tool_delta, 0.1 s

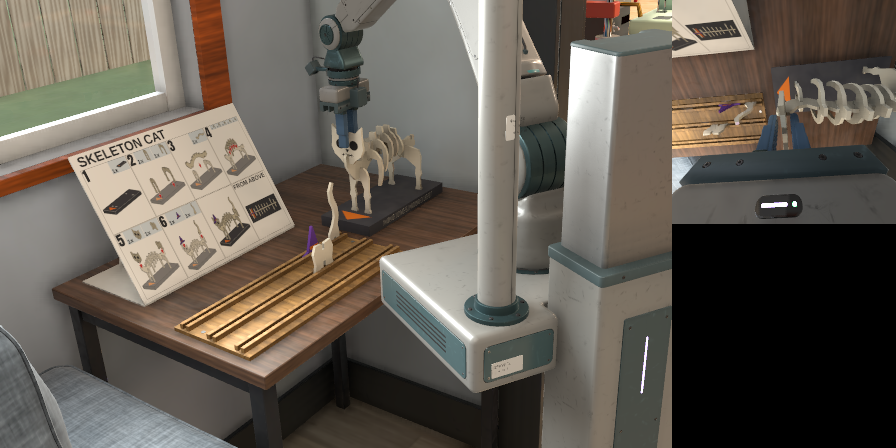R -7 474 1566, 0 100 0, 61 0 79, 18. Base. Camera 1430, -3 39 92, 100 7 0

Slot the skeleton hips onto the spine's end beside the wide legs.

R500500483500500499500 B500500500
